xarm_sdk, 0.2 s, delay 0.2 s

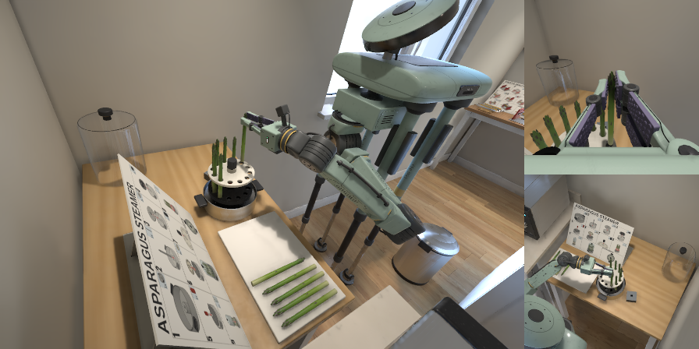R 618 -37 1133, 28 -96 -6, -96 -28 3, 10. Base. Camera 925 543 1423, -45 -67 -59, -87 47 12
arm.set_servo_cartesian([618.4, -36.8, 1133.0, 157.1, -86.2, -50.9])
arm.set_gripper_position(71)
base.move(0.0, 0.0, 0.0)

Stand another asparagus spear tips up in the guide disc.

arm.set_servo_cartesian([620.8, -35.0, 1119.8, 163.4, -86.4, -57.3])
arm.set_gripper_position(53)
base.move(0.1, 0.0, 0.0)
